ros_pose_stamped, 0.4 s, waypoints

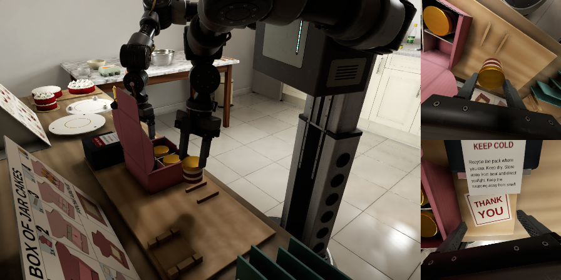R 551 -219 72, 0 0 -100, 47 -88 0, 110. L 461 149 161, 19 12 -97, -53 84 0, 55. Base. Camera 626 727 528, -31 -83 -46, -94 34 1
right_pose: {position: {x: 0.5506, y: -0.2187, z: 0.0723}, orientation: {x: 0.970, y: 0.241, z: -0.001, w: 0.001}}
right_gripper: {position: 0.1100}
left_pose: {position: {x: 0.4613, y: 0.1495, z: 0.1613}, orientation: {x: -0.276, y: 0.954, z: 0.034, w: 0.109}}
left_gripper: {position: 0.0551}
base: {forward: 0.0000, left: 0.0000, turn_left: 0.000}

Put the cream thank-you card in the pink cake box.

right_pose: {position: {x: 0.5508, y: -0.2185, z: 0.0719}, orientation: {x: 0.970, y: 0.241, z: -0.001, w: 0.001}}
left_pose: {position: {x: 0.5499, y: 0.0062, z: 0.1660}, orientation: {x: -0.276, y: 0.954, z: 0.032, w: 0.109}}
left_gripper: {position: 0.0441}
